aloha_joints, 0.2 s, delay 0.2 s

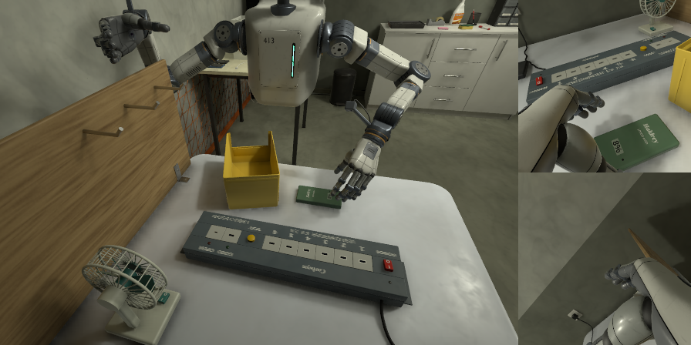R joints 28 54 13 122 -105 55 -89, 475 -211 1173, 43 90 -4, 90 -43 0, 96, tips 15 -12 123, 21 106 124, 4 106 125, -13 107 122, -28 104 102. L joints -27 63 8 122 66 -37 27, 383 228 791, 7 -47 -88, -100 3 -9, 96, tips 15 11 123, 21 -105 125, 4 -106 125, -12 -103 122, -28 -102 103. Torso joints 489. Camera 959 167 1259, -75 -22 -62, -25 97 -3
[-0.464, 1.103, 0.142, 2.128, 1.158, -0.644, 0.479, 1.00, 0.015, 0.011, 0.123, 0.021, -0.105, 0.125, 0.004, -0.106, 0.125, -0.012, -0.103, 0.122, -0.028, -0.102, 0.103, 0.482, 0.945, 0.235, 2.121, -1.841, 0.957, -1.554, 1.00, 0.015, -0.012, 0.123, 0.021, 0.106, 0.124, 0.004, 0.106, 0.125, -0.013, 0.107, 0.122, -0.028, 0.104, 0.102, 0.489]

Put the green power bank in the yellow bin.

[-0.289, 0.910, -0.105, 2.137, 0.822, -0.717, 0.635, 0.92, 0.015, 0.004, 0.124, 0.021, -0.098, 0.125, 0.004, -0.101, 0.125, -0.012, -0.098, 0.122, -0.028, -0.098, 0.106, 0.481, 0.945, 0.236, 2.121, -1.841, 0.956, -1.554, 1.00, 0.015, -0.012, 0.123, 0.021, 0.106, 0.124, 0.004, 0.106, 0.125, -0.013, 0.107, 0.122, -0.028, 0.104, 0.102, 0.489]
